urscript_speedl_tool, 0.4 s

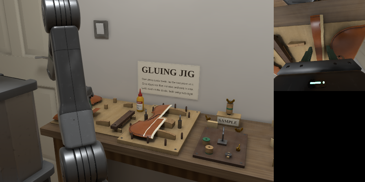R -239 463 1100, 16 98 12, -91 10 40, 49. Base. Camera 507, 0 31 95, 100 1 0

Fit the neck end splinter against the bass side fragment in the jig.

speedl(in_tool([0.006, 0.000, 0.024, 0.00, 0.00, 0.00]), a=5)
rq_move(142)
set_base([0.000, 0.000, 0.000])
